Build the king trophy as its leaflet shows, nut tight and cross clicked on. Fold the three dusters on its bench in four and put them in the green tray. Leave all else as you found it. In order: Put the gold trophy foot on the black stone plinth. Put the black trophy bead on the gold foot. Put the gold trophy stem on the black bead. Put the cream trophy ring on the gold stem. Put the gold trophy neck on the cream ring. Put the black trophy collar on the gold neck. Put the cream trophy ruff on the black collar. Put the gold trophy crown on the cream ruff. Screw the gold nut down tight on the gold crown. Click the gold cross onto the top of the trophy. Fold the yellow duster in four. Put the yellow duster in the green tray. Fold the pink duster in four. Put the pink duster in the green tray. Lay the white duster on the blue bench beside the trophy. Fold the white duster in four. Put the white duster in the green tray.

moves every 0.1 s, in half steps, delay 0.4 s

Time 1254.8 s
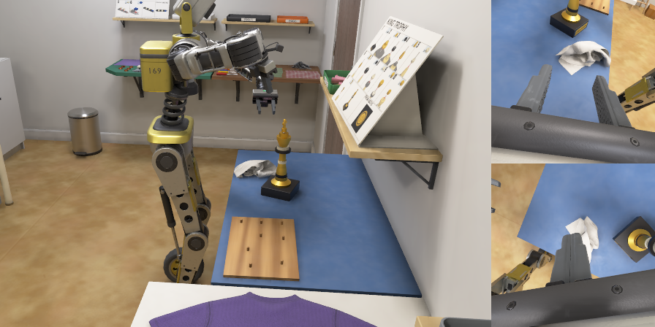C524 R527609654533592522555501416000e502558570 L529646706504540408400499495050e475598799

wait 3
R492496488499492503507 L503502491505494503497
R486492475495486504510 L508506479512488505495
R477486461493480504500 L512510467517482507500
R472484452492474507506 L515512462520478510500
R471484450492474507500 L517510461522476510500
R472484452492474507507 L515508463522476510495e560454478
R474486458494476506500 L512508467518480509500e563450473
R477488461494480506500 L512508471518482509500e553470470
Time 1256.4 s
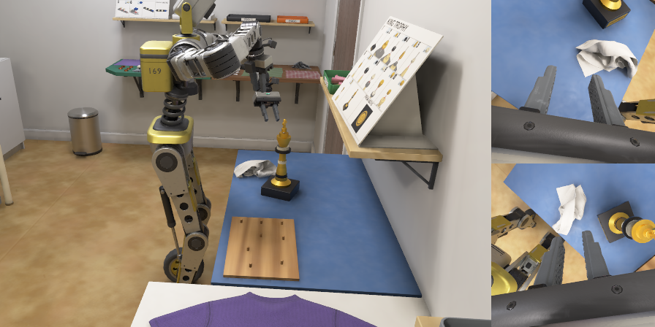C524 R516603634516596521581499442028e484563556 L535650690523566429407492463040e495588791

R492498488 L512512460523474512500
R499500496500498500503 L510514461523474512496
R500500500500500500500 L510516459521476512500e551498418
R500500500 L507518458521476514500e547496413
L505520456522478516500
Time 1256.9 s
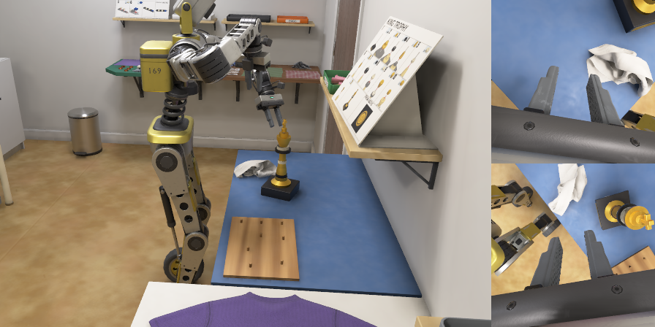C524 R512601627510598518588500453028e479565553 L539654678530583453421494440031e509593776

L502524455521478518500
L499528452519478519500
L495530451519480519500
L492532450518482522500
L492534450516482522500
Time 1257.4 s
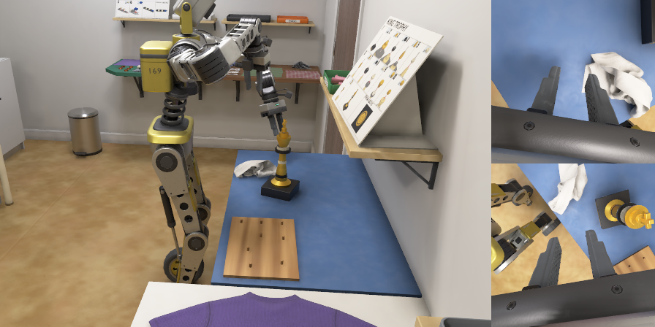C524 R512601627510598518588500453031e479565553 L541660667524594477437497423031e520593752

L491532454515482520500
L493528460513484519500
L494522468509488514500
L495514478507492508500
L496508489504496505500
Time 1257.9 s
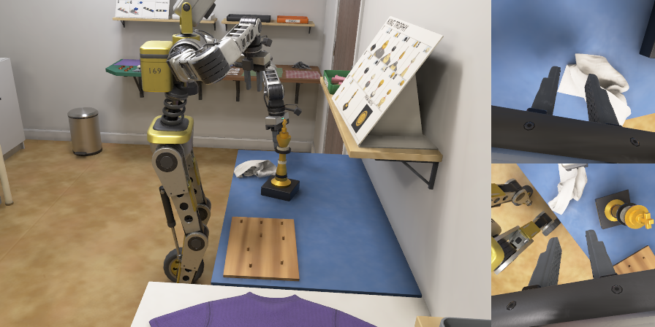C524 R512601627510598518588500453031e479565553 L539668654508599494450499413031e522598727

hold
hold
hold
L502510499
L499522498
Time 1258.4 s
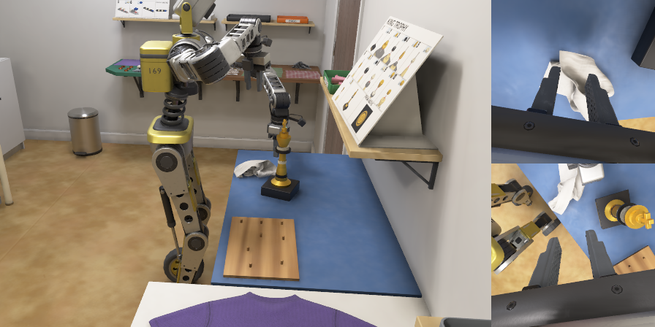C524 R512601627510598518588500453031e479565553 L538671649500600500456500410031e520601717

L497534497
L497540497
L497542497
L495544497
L494540500
L492534502
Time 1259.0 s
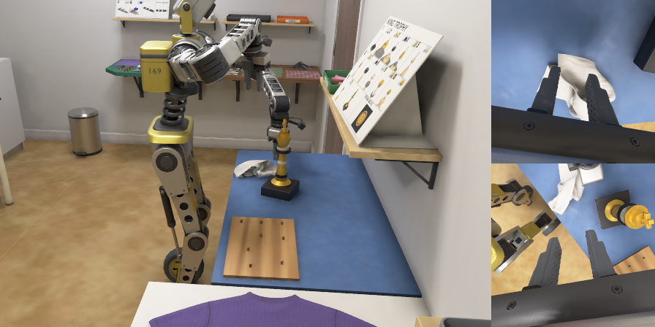C524 R512601627510598518588500453031e479565553 L537678649500600500456500410031e518604716

L497526503
L496518501
L498508501500500500497
hold
L500500500500500500490
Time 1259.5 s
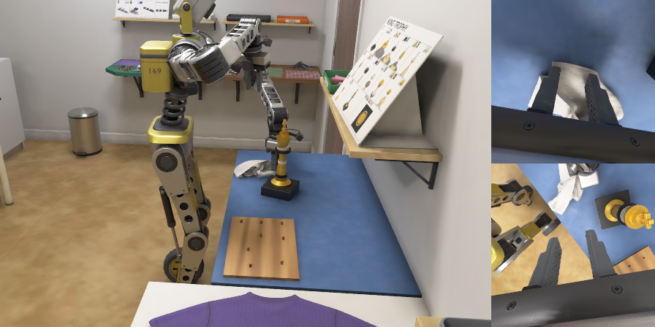C524 R512601627510598518588500453031e479565553 L536688649500600500456500410031e516609714

hold
L500500500500500500510
hold
hold
hold
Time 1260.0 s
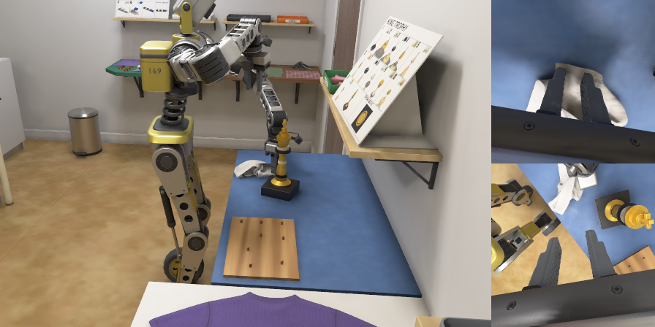C524 R512601627510598518588500453031e479565553 L536689649500600500456500410020e515610714

L500504500
L500506500
hold
hold
hold
hold
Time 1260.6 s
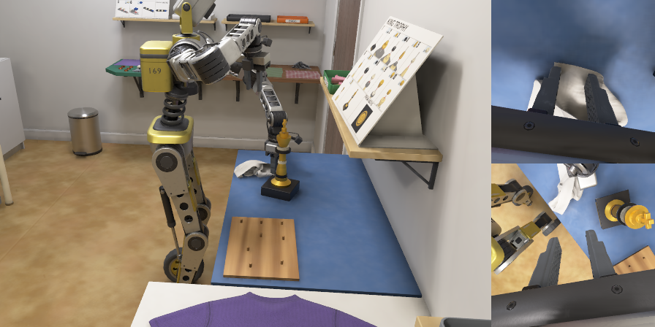C524 R512601627510598518588500453031e479565553 L536690649500600500456500410030e515610714

L500502500
hold
L500504500
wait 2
L500504500500500500494
hold
L498504501500500500496
hold
L500504500500500500497
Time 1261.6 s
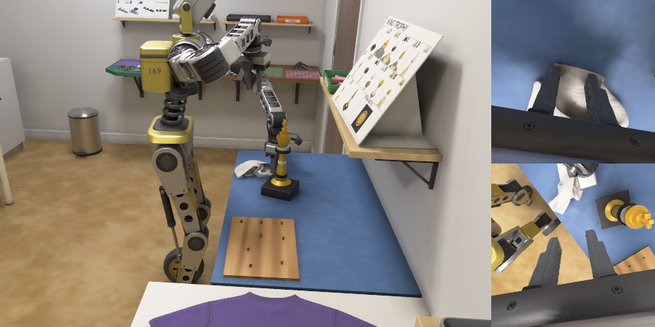C524 R512601627510598518588500453031e479565553 L536690649500600500456500410028e515610713

hold
L500504500498500501497
hold
hold
L498506501500500500497
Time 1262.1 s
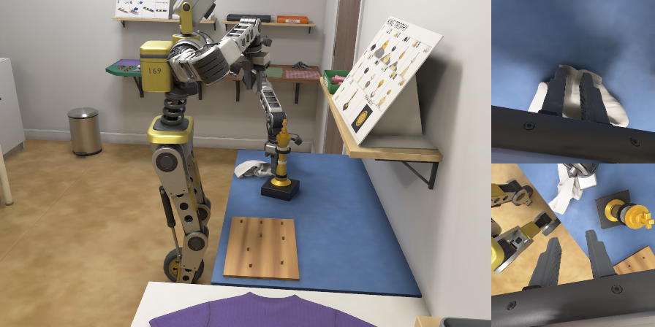C524 R512601627510598518588500453031e479565553 L536690649500600500456500410018e515610713

hold
hold
L500504500500500500497
L500504500500500500496
hold
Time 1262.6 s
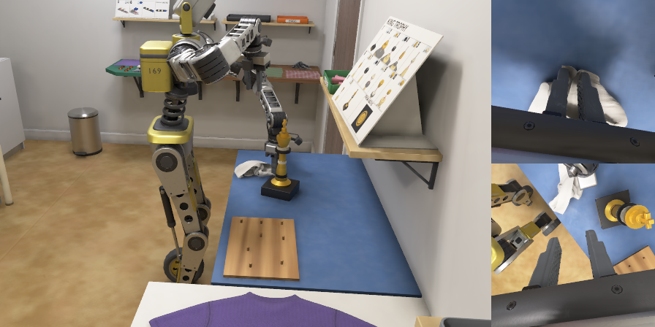C524 R512600627510598518588500453031e479565553 L536690649500600500456500410013e515610714

hold
L500506500
L498506501500500500497
hold
L501504502500500500504
L501504502500500500495
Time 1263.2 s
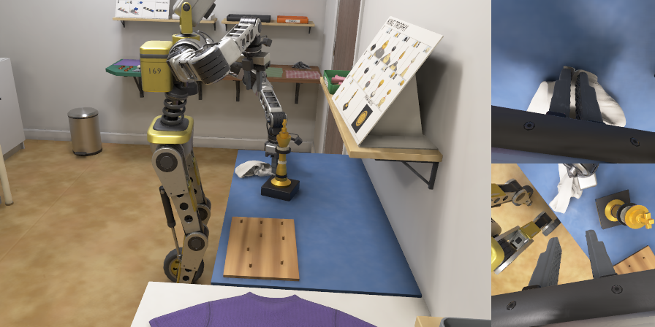C524 R512600627510598518588500453031e479565553 L536690649500600500456500410008e515610713

hold
L501506502
hold
hold
L501504502
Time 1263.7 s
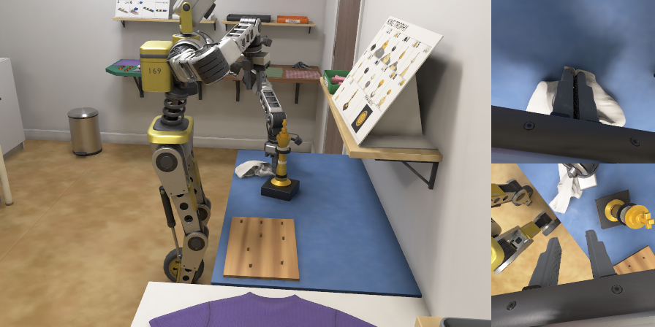C524 R511600627510598518588500453031e479565553 L536690649500600500456500410003e515610713

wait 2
L505494503
L511482503499500496500
L517468501496500495500
L523460501496498493500
L532464502495498491500
L542474505496498489500
L547484508494498487500
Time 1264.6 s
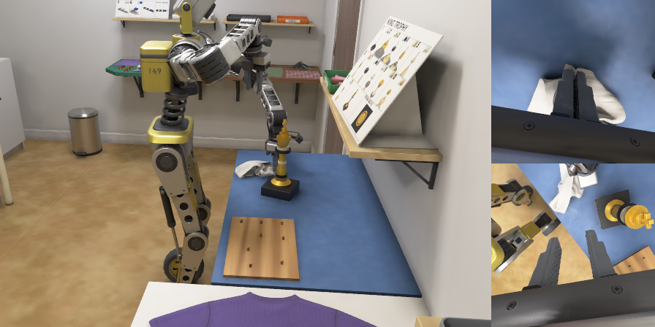C524 R512601627510598518588500453031e479565553 L538685649503600498456500410003e517608715

L550492511493498485500
L551496513493498485500
L552496511493498485500
L552496511493496485500
L550494511493496485500
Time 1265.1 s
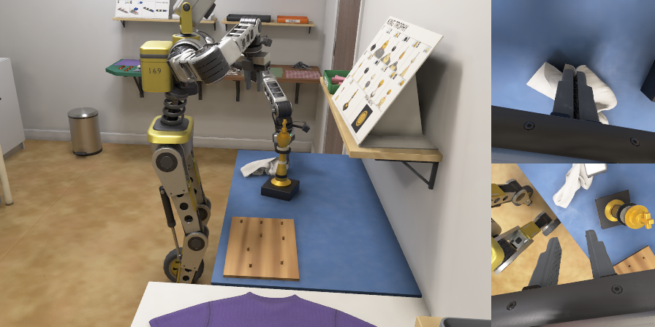C524 R512600627510598518588500453031e479565553 L550680651515599493458500409003e519604719

L545494510494498487500
L539496509494498489500
L532498507497498490500
L523498505498498492500
L511498503
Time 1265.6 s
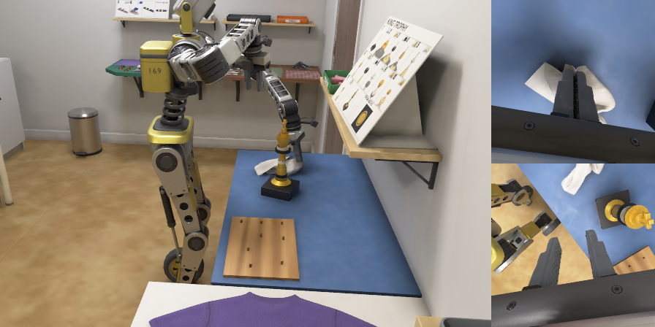C524 R512600627510598518588500453031e479565553 L562679654526596488460500408003e520603723

L504500501499500498500
hold
hold
hold
L493498511501498502500
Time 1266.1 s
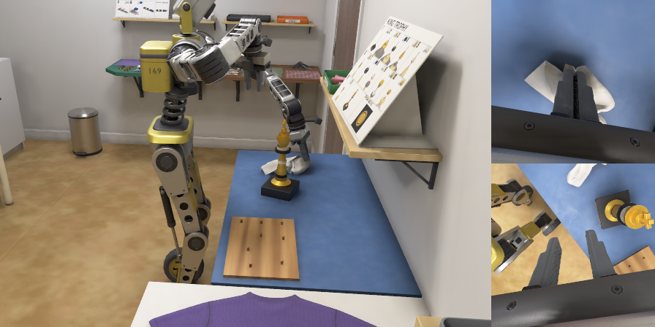C524 R512601627510598518588500453031e479565553 L568678655532594486461500408003e520603724

L489496525
L485496538501498504500
L482496548502496506500
L479496551502494508500
R501502502 L479496551502496508500
R506514506500506500500 L479496551502496508500
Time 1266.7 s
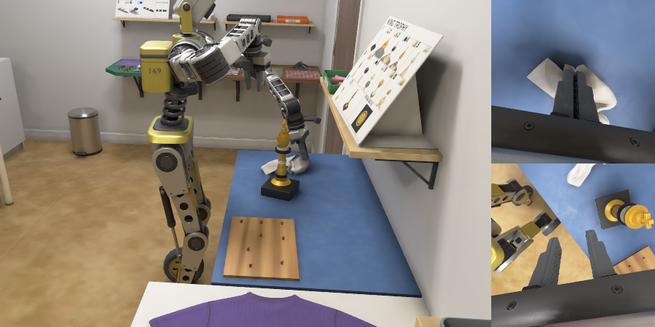C524 R512601627510598518588500453031e479565553 L566678660531594487462500408003e521603729

R511530515500514500500 L478498549502496508500
R516548524502520499500 L478498549503496510500
R521560531501524497500e529498512 L479498551503498510500
R523564532501526497500 L478500549503498510500
R523562532501528497500 L476502550505498509500
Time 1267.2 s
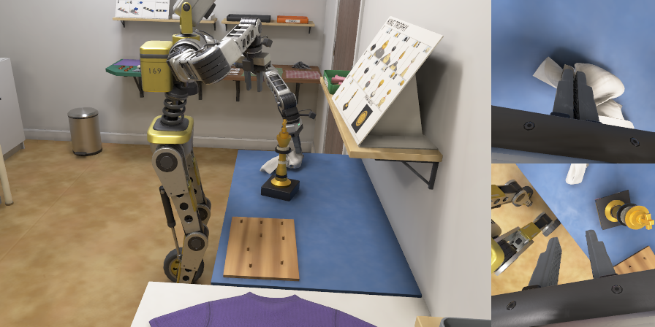C524 R513604629511598518586500449031e480565553 L560676673525596490466499406003e520601742

R523564531501528497500 L479502545505498509500
R521564531501528497500 L481500538503498510500
R521562533501528497500 L485500530502498508500
R523562532501526497503 L490500522501498504500
R523564531501526497500 L495500512
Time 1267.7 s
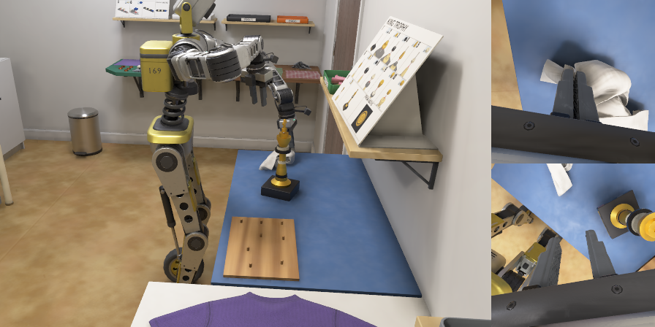C524 R519621637516597516570500429031e491567559 L554676687517598494468500405003e518599753

R523564531501528497500
R519556527501524497500e540522538
R516548524501520497500e532518534
R513538519502516499500
R509528514502512499500
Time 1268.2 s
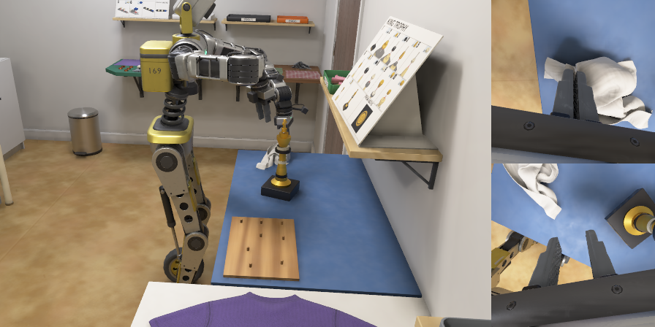C524 R524637645521597512552499415031e505573569 L551676692514599495469500405003e517599757

R506512506
R501504502500502500500
hold
hold
hold
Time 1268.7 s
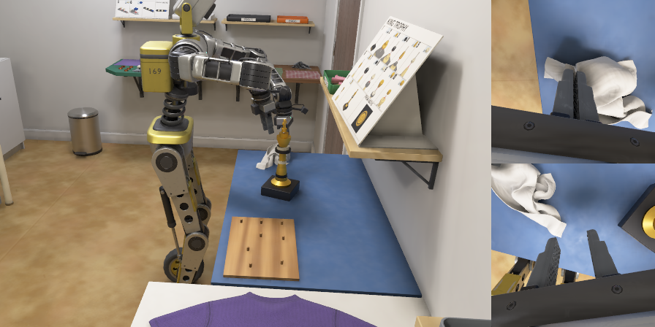C524 R528648651524597510538500407034e511577575 L551676692514599495469500405003e517599757

hold
hold
R499500498
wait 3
R496512508501506502500
R492528515499514504500
R488544521497522509500
R485556526497526511500
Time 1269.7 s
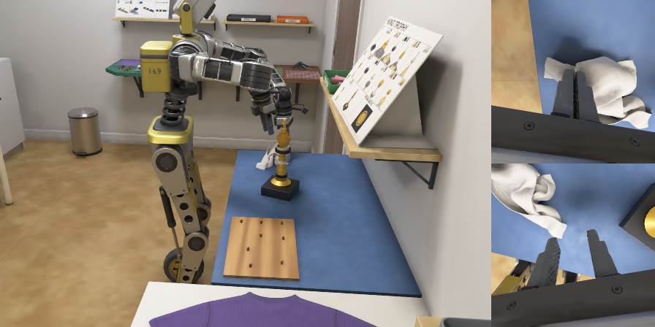C524 R528648650524597510538500407034e511578575 L551676692514599495469500405003e517599757

R482560529497528511500
R482558529497528511500
R485552526499526511500e516532541
R487544523499522509500e511528534
R489534518500516506500e506526525
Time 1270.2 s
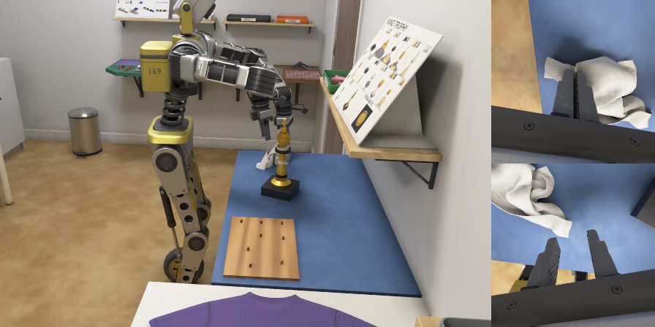C524 R525659655518598504521501402034e517586585 L551676692514599495469500405003e517599757

R492526513500512506500
R496512506
hold
R500500500
hold
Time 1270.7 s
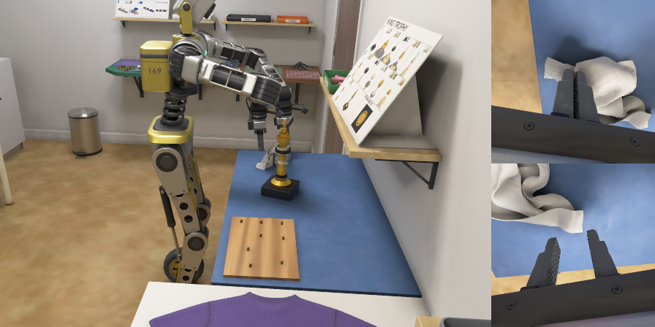C524 R522671662510600500500500400034e519594594 L551676692514599495469500405003e517599757

hold
hold
Re503490503
Re508478510
Re511468513
Re509470510
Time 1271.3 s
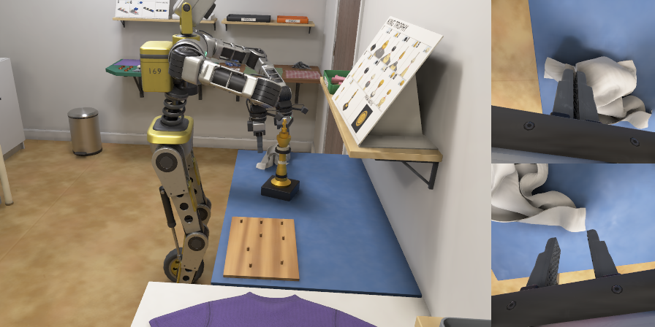C524 R521672662509600500499500400034e519595594 L551676692514599495469500405003e517599757

hold
hold
R502506499500502500500
R502514499500504500500
R503522501501504502500
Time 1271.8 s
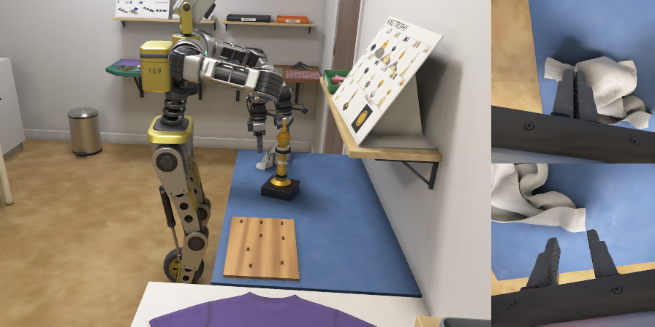C524 R521672662509600500499500400034e521589596 L551676692514599495469500405003e517599757

R504526501499504503500
R504528499499506503500
R503528501501506502500
R504528501501506502500
R504528501501506502500
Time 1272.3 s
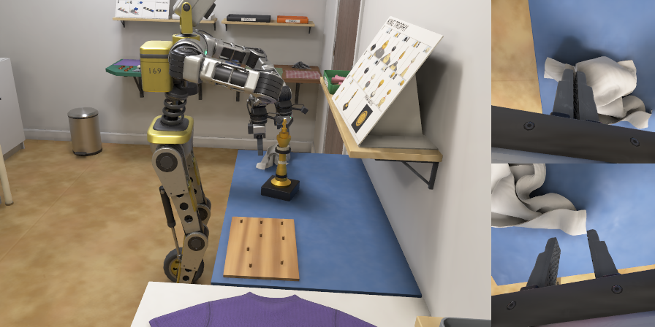C524 R522677662507600499495500400034e521591597 L551676692514599495469500405003e517599757

R504528499501506502500
R504528499501506502500
R502526499
R504522501500504500500
R503516501
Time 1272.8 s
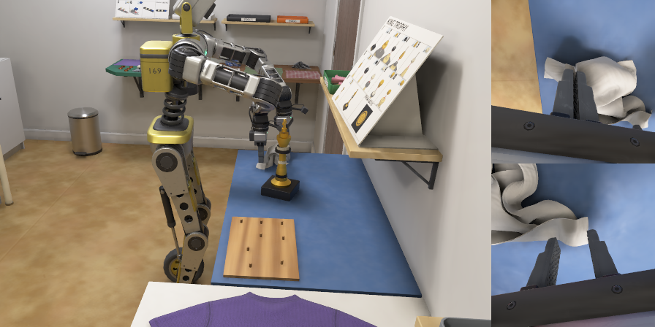C524 R523684662506600499490500401034e521597598 L551676692514599495469500405003e517599757

R500512500501502502500
R500506500
hold
hold
hold
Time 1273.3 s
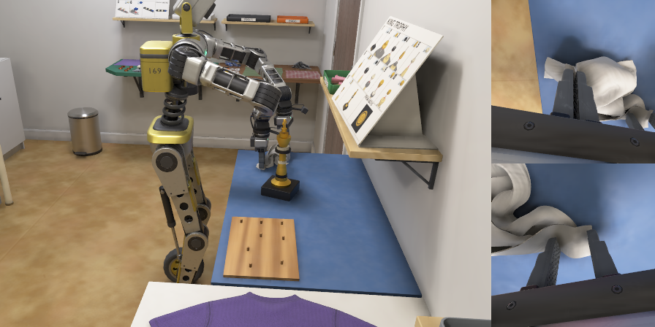C524 R524690662504600499486500401034e520600599 L551676692514599495469500405003e517599757

R500502500
R500504500
R500506500
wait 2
R499506498500500500495
hold
R499504498
hold
R499506498498502501496
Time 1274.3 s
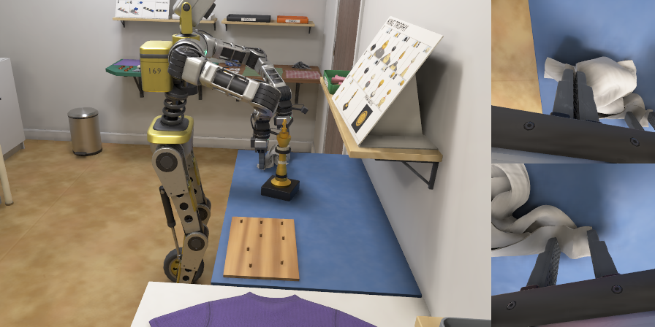C524 R524690662504600500487501401029e520601599 L551676692514599495469500405003e517599757

hold
R499504498498500501495
hold
R499506498500500500495
hold
R499506496498500501495
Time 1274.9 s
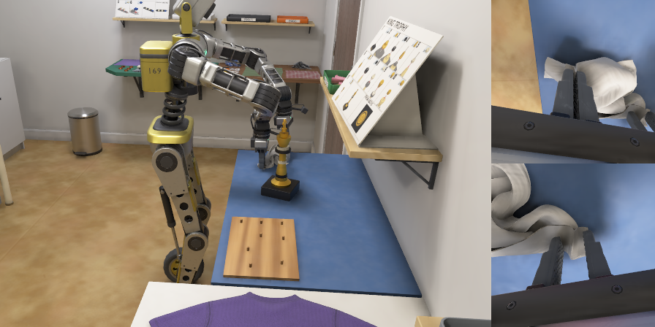C524 R524690663504600500486500401021e520601599 L551676692514599495469500405003e517599757

hold
R499504496498500501497
R499506496
R499506498500500500497
hold
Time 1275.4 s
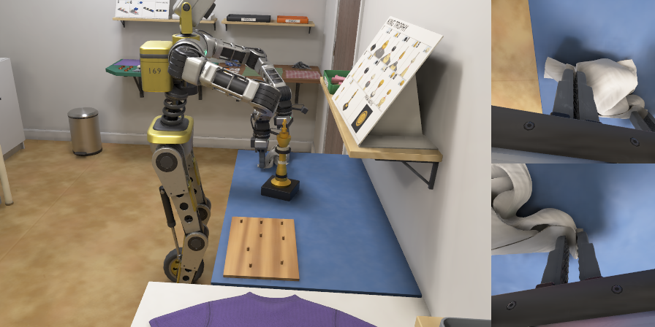C524 R524690663504600500486500401012e520601599 L551676692514599495469500405003e517599757

hold
hold
hold
hold
hold
